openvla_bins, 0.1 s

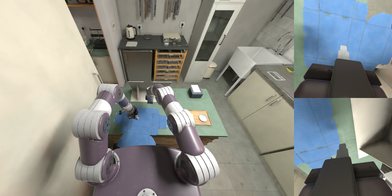R 35 44 1001, 3 45 89, 10 -89 45, 0. L -89 177 891, 33 62 71, -12 78 -62, 0. Base. Head 0 52. Camera 1791, 0 -62 -78

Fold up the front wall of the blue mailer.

128 134 142 128 128 128 0 133 137 139 125 134 121 0 128 128 128 128 128
